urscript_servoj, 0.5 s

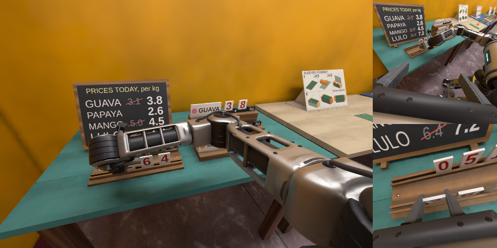R joints 80 21 -88 98 -139 93 95, 540 -74 62, 61 -20 -77, -33 -95 -1, 43. L joints 20 76 32 108 -42 95 -27, 312 310 355, 27 -84 -48, -94 -33 4, 110. Torso joints 362. Head -33 29. Camera 115 -50 422, 73 -48 -48, -55 -84 0
servoj([1.3955, 0.3596, -1.5373, 1.7090, -2.4301, 1.6317, 1.6606]) # right
rq_move(155) # right
servoj([0.3554, 1.3200, 0.5522, 1.8788, -0.7367, 1.6598, -0.4690]) # left
rq_move(0) # left
set_torso([0.362])
set_head([-0.5800, 0.5065])

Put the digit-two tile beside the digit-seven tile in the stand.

servoj([1.4721, 0.3754, -1.4699, 1.7401, -2.3454, 1.7032, 1.6134]) # right
rq_move(178) # right
servoj([0.3559, 1.3211, 0.5516, 1.8786, -0.7360, 1.6594, -0.4690]) # left
